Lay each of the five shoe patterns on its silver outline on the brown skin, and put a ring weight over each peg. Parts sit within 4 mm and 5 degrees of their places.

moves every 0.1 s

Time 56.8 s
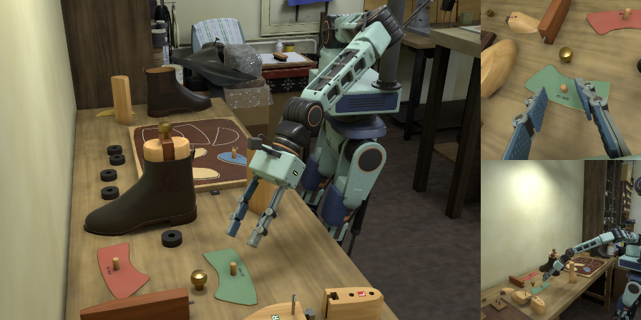C525 R503639468455574451426500567048e587555565

R489518489
R488522489500499500500e486531496
R493523492e492531497
R497521496e496524499
R499515499e499516499
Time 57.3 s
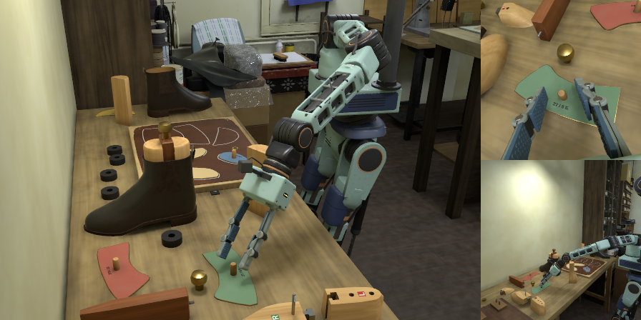C525 R498650464456575450425499566048e581570563

R499510500e501510500
R500505499
hold
hold
hold
R500500500500500500460
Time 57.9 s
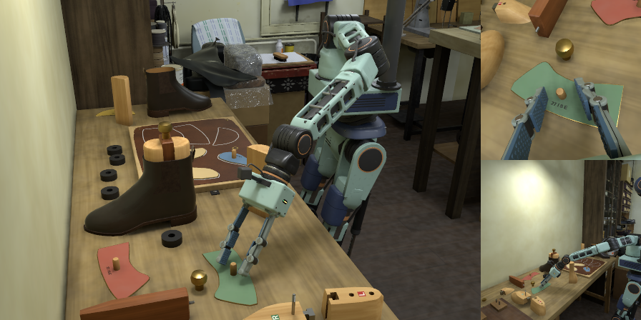C525 R498653463456574450425500566048e581573563

R500500500500500500460
R500500500500500500460
R500500500500500500462
hold
hold
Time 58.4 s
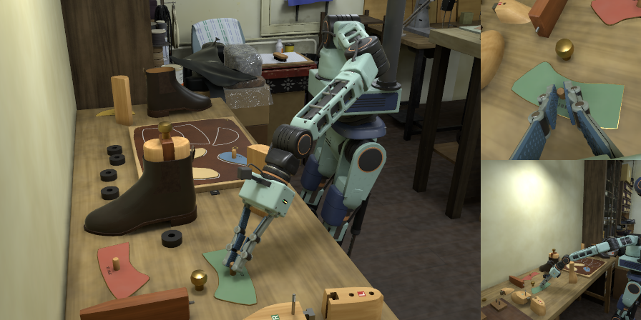C525 R498653463456574450425500566013e581573563

hold
hold
R500493501
R500481501
R500467503
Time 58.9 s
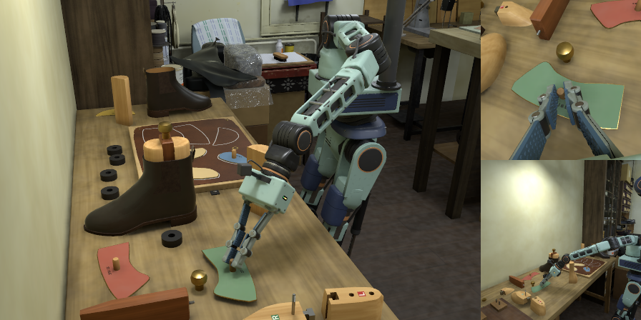C525 R498650464456574450425500566012e582570563

R499456506500500500500
R498449511
R497449516
R496451520500499500500e511461509
R495452525e511460512
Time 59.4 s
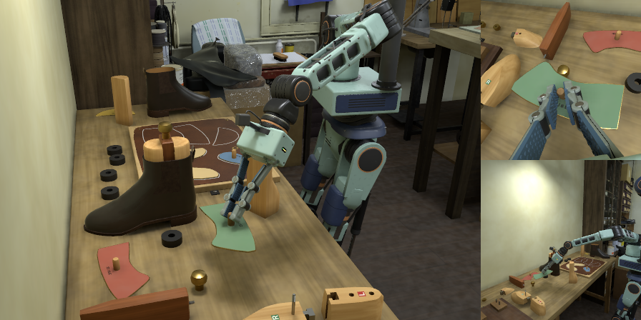C525 R497624470456574449424500565012e587549566

R495456529501499500500
R493459533
R492462537
R492465541501499500500
R492469543e503462523
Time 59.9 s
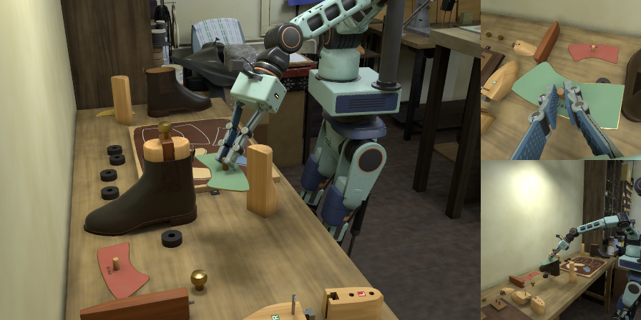C525 R494602489457574448423500564012e591526577

R491472545e502464525
R490476547500499500500e499464527
R490480549e496466529
R490483551501499500500e494468531
R490486551501499500500e493471532
